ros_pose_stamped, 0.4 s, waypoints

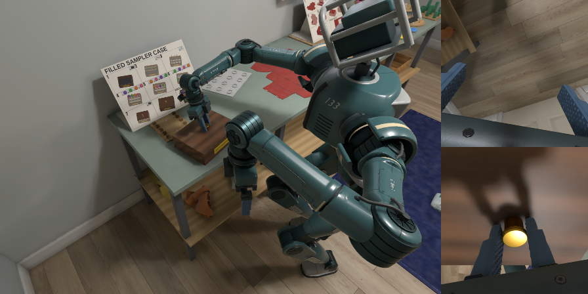R 497 -198 86, -22 10 -97, -43 -90 1, 27. L 408 274 268, 0 0 -100, 0 100 0, 110. Base. Camera 473 682 842, -2 -70 -71, -100 7 -4
right_pose: {position: {x: 0.4974, y: -0.1980, z: 0.0865}, orientation: {x: -0.968, y: 0.220, z: 0.117, w: 0.024}}
right_gripper: {position: 0.0270}
left_pose: {position: {x: 0.4082, y: 0.2739, z: 0.2683}, orientation: {x: 0.000, y: -1.000, z: 0.002, w: 0.001}}
left_gripper: {position: 0.1100}
base: {forward: 0.0000, left: 0.0000, turn_left: 0.000}

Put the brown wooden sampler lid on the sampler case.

right_pose: {position: {x: 0.4972, y: -0.1981, z: 0.0839}, orientation: {x: -0.968, y: 0.220, z: 0.117, w: 0.026}}
right_gripper: {position: 0.0460}
left_pose: {position: {x: 0.4084, y: 0.2738, z: 0.2681}, orientation: {x: 0.000, y: -1.000, z: 0.002, w: 0.001}}
base: {forward: 0.0002, left: 0.0001, turn_left: 0.000}
